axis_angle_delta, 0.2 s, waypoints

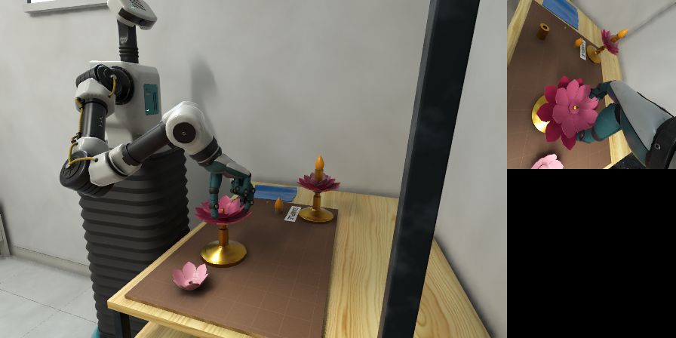R 502 -363 144, 14 -14 -98, 57 82 -4, 71, tips 15 0 125, 24 87 125, 6 85 125, -10 43 56, -22 42 51. Base. Camera 696 -953 407, -23 94 -26, 97 24 1

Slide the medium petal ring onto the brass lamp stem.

position: 0.0 0.0 0.0; gripper: 8.0; thumb: 0.0 -0.6 0.0; index: 0.0 0.6 0.0; middle: 0.0 0.6 0.0; ring: 0.0 0.0 0.0; little: 0.1 0.0 0.1
base: 0.1 0.0 0.0
